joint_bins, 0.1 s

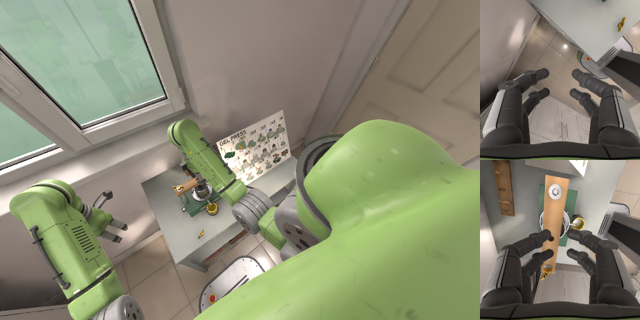R joints -8 -14 72 58 112 157 -68, 491 -139 231, 1 0 -100, -99 -14 -1, 23, tips 18 -21 145, 18 18 145, -18 19 145, -18 -19 145. L joints 0 -22 82 57 109 161 143, 468 200 247, 0 0 -100, -82 -58 0, 35, tips 18 26 147, 18 -25 146, -18 -25 147, -18 25 147. Torso joints 775. Base. Camera 91 -44 853, 47 -36 -80, -61 -79 0

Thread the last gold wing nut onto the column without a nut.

120 118 128 138 130 127 129 17 128 135 125 128 116 123 128 117 123 128 139 123 128 128 128 128 128 128 128 71 128 128 128 128 128 128 128 128 128 128 128 128 128 128 128 128
